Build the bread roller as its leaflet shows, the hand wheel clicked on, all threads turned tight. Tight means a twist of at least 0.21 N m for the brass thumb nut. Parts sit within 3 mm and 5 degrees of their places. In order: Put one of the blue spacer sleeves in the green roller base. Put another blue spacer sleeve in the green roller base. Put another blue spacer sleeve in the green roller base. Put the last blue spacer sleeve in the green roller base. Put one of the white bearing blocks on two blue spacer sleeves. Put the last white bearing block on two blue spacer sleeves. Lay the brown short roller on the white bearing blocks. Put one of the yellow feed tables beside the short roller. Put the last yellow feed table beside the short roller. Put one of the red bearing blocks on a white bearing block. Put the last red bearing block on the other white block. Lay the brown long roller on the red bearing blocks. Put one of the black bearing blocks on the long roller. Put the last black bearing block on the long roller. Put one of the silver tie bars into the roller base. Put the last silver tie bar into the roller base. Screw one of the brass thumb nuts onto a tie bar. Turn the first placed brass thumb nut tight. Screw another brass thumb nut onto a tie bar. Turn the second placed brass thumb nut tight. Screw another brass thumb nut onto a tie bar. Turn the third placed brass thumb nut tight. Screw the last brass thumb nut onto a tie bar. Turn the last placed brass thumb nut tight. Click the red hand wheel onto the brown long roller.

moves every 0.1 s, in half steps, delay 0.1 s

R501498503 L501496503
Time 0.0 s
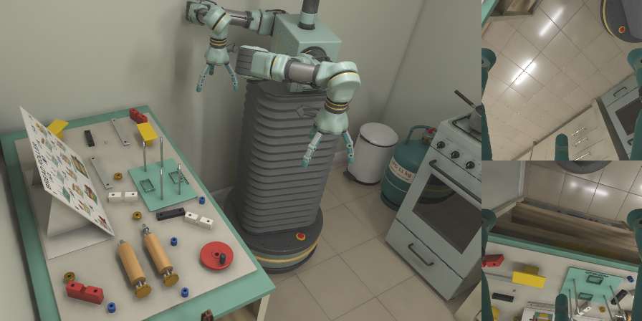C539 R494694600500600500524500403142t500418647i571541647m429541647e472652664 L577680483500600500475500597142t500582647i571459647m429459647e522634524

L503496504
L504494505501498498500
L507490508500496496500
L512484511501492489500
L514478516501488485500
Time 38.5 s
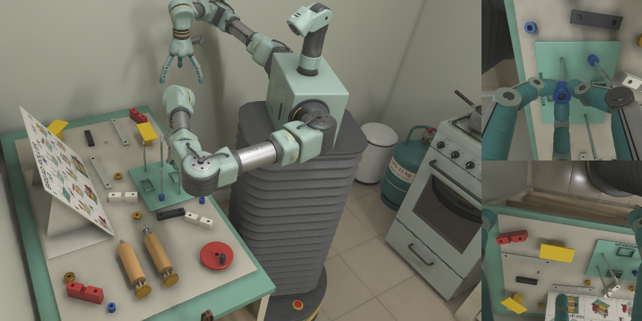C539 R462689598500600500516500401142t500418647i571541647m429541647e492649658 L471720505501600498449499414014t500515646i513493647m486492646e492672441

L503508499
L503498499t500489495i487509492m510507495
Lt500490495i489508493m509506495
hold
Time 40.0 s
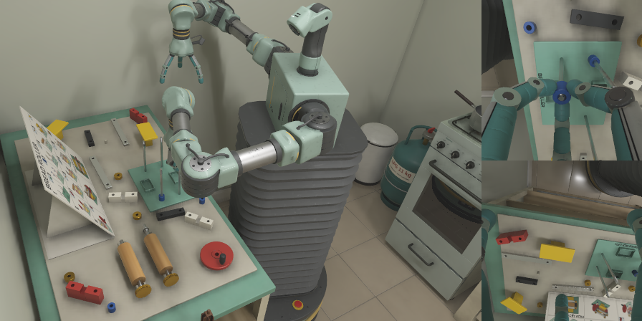C539 R462689598500600500516500401142t500418647i571541647m429541647e492649658 L471720505501600498449499414014t500515646i513493646m486492646e492673441

L502498501
hold
L501500498
L502502496
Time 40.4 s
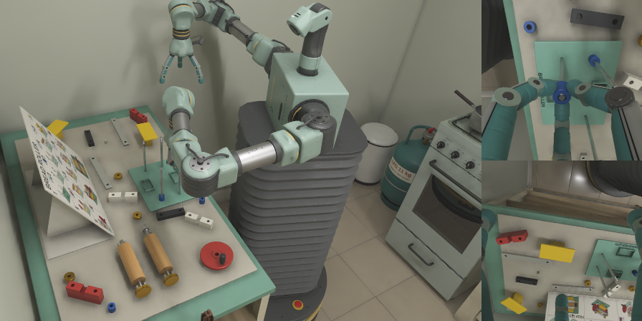C539 R462689598500600500516500401142t500418647i571541647m429541647e492649658 L470720506501600498449499414014t500515646i513493646m486492646e491673441

L504506497
L504506497
hold
hold
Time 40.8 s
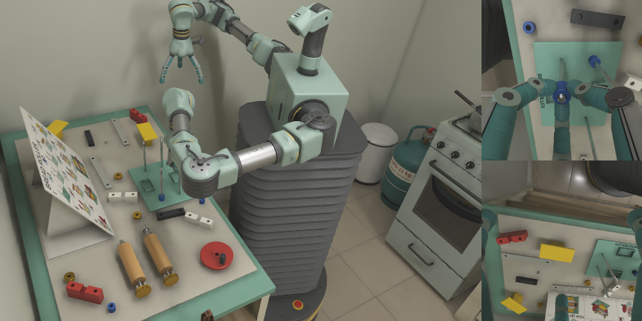C539 R462689598500600500516500401142t500418647i571541647m429541647e492649658 L471722505501600498449499414014t500515646i513493646m486492646e492674441

hold
L503520499
L503544499
L504568497
L502574496500500500500
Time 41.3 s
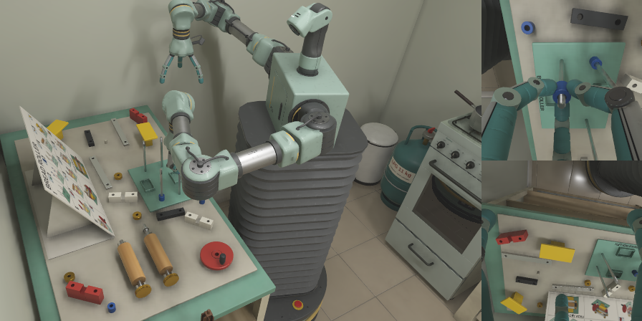C539 R462689598500600500516500401142t500418647i571541647m429541647e492649658 L471727505502600497449499414014t500515646i513493646m486492646e492678441

L504570497
L503558499
L503534499i488509493m510505495
Li489509494
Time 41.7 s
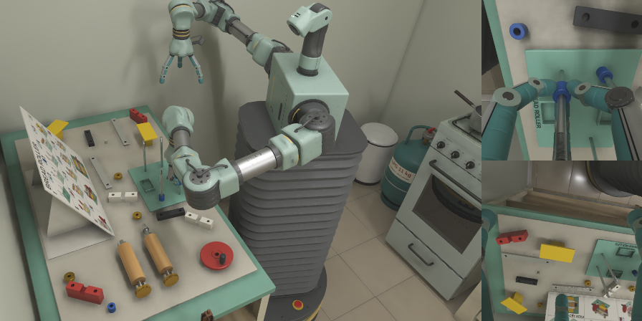C539 R462689598500600500516500401142t500418647i571541647m429541647e492649658 L471739505502600497449499414014t500515646i513493646m486492646e494685441

hold
hold
Lt500493497i491507495m507504497
Lt500498499i497502498m502502499
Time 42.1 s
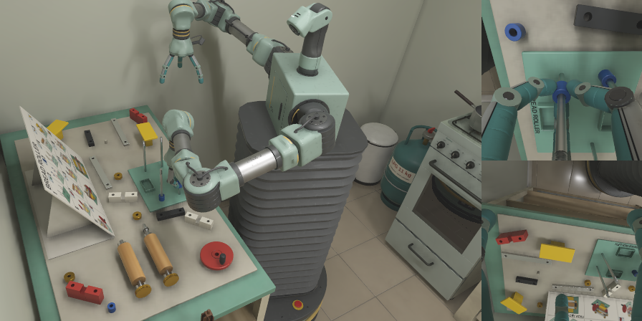C539 R462689598500600500516500401142t500418647i571541647m429541647e492649658 L471740505502600497449499414014t500515646i513493647m486492646e494686441

Lt500501500i501500500m499500500
Lt500502500i502499500m498499500
Lt500503500i503498500m497498500
Lt500504500i503498500m496498500
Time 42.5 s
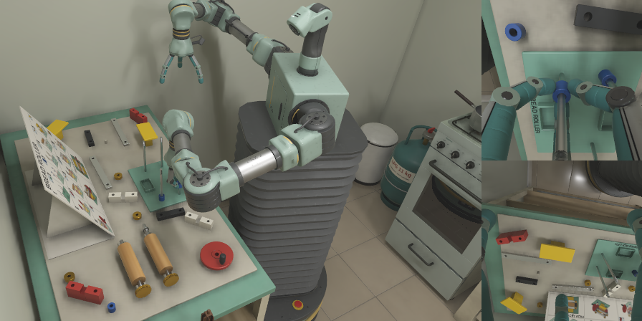C539 R462689598500600500516500401142t500418647i571541647m429541647e492649658 L471740505502600497449499414018t500517647i515492647m484491646e494685441

Lt500506500i506496500m495497500
Lt500505500
hold
Li501499500
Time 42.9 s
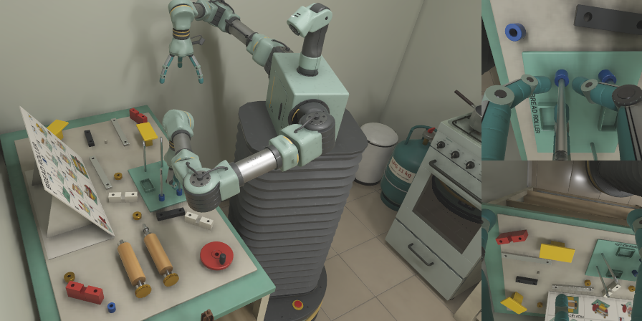C539 R462689598500600500516500401142t500418647i571541647m429541647e492649658 L471740505502600497449499414030t500523647i520488647m480488646e494685441

hold
Lm500500501
L503494499
L503474499
L503448499
L501420498
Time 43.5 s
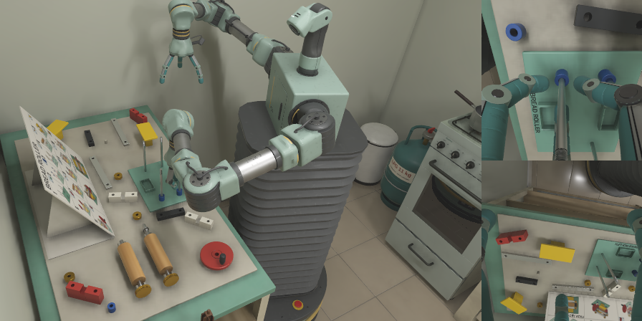C539 R462689598500600500516500401142t500418647i571541647m429541647e492649658 L471738505502600497449499414032t500524647i521488647m479488647e493683441

L502402496
L498392486
L493392469500504500500
L484416435499508502500
